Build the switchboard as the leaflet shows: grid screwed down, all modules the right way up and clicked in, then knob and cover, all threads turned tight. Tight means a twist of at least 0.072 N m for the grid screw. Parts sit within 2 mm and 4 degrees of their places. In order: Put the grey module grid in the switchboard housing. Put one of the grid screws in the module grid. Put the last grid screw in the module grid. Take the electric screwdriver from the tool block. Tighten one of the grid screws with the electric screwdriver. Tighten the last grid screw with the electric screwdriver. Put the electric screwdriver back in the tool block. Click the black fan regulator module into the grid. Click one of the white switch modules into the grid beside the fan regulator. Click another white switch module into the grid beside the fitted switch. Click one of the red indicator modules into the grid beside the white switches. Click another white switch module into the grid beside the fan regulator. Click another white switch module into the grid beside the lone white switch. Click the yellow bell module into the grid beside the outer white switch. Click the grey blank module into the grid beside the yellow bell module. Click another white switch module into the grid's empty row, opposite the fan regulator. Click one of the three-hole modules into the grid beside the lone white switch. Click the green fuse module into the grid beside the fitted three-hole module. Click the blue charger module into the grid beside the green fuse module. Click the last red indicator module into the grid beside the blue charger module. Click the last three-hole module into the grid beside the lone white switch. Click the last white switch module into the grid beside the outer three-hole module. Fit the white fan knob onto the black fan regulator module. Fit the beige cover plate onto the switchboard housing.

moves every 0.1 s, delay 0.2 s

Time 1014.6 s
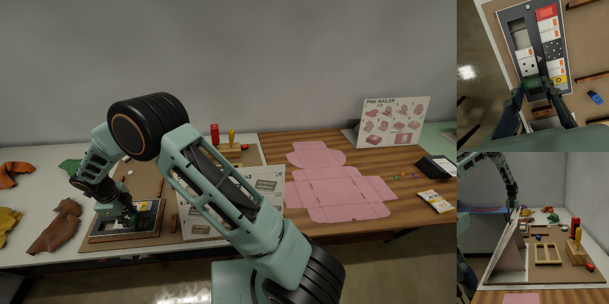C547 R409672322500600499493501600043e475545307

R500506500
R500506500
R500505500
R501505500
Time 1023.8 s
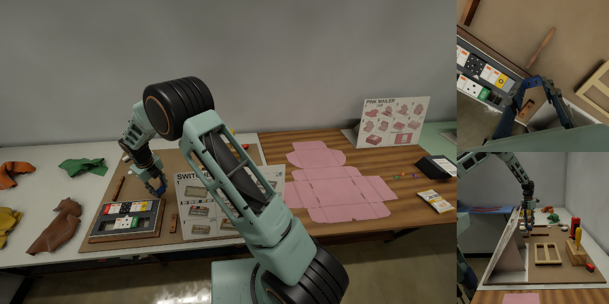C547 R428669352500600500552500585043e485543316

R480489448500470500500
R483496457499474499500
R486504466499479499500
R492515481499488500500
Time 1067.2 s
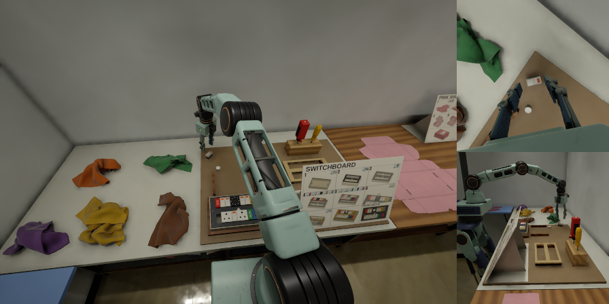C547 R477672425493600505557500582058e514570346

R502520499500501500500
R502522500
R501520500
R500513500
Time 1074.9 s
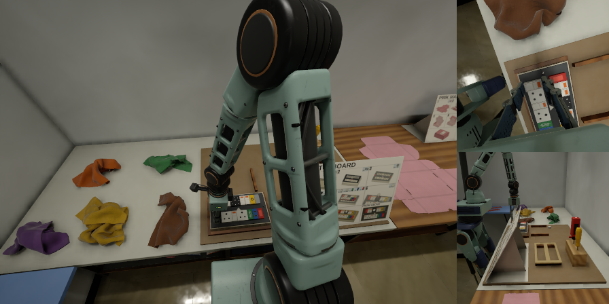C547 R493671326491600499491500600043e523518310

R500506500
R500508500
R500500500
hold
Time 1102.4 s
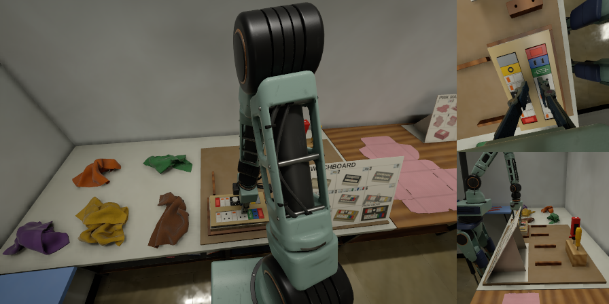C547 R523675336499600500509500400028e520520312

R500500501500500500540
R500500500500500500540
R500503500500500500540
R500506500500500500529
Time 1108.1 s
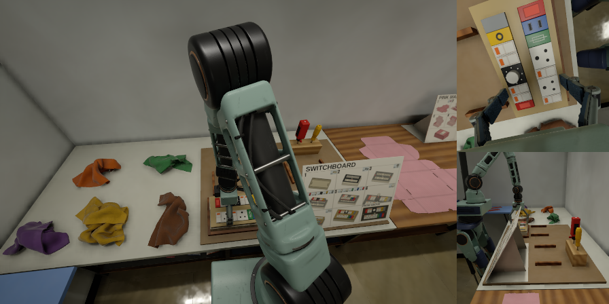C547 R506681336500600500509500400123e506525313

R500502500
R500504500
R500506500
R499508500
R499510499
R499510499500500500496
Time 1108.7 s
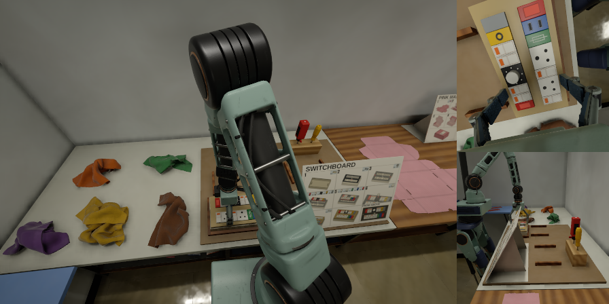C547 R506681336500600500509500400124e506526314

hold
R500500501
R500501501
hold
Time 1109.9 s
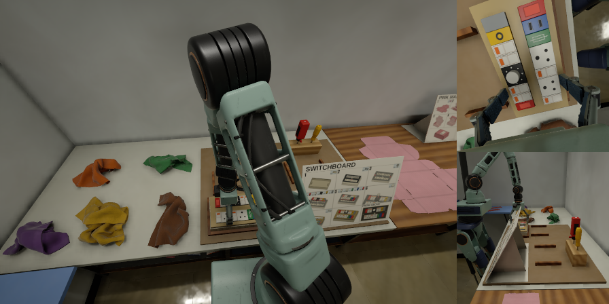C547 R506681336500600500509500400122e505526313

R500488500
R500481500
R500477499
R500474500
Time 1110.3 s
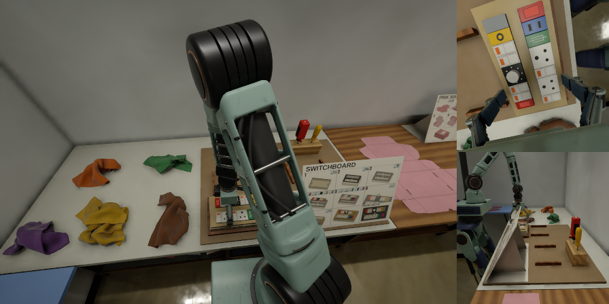C547 R506679336500600500509500400130e506524311

R500472500
R500473499
R500473499
R500473500
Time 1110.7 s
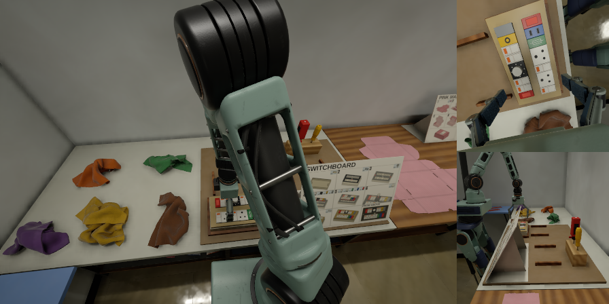C547 R506667336500600500509500400130e506517299

R500476500
R500480500
R500487500
R500494500
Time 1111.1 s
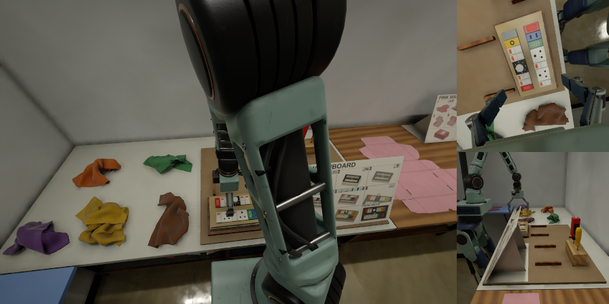C547 R506657336500600500509500400130e510511289

hold
hold
R500500500
hold
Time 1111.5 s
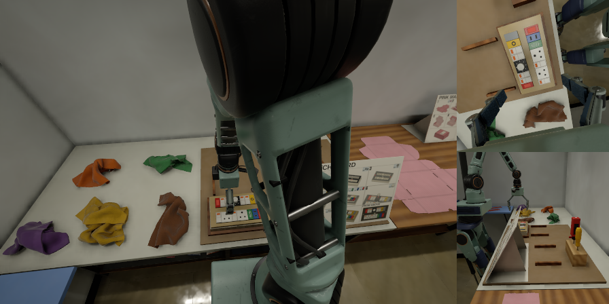C547 R506652336500600500509500400130e512509286

hold
hold
hold
hold
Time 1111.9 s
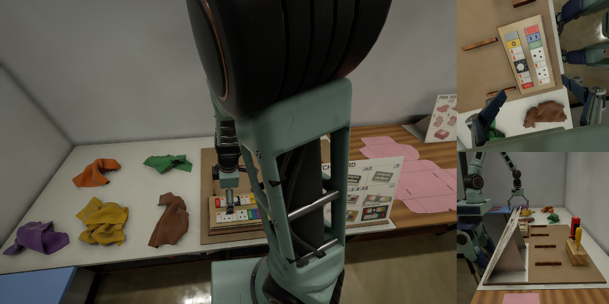C547 R506652336500600500509500400130e512509286

hold
hold
hold
hold
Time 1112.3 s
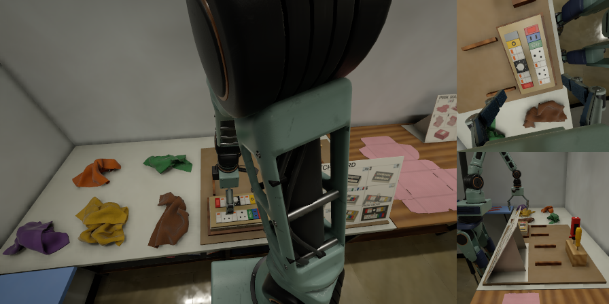C547 R506652336500600500509500400130e512509286

done
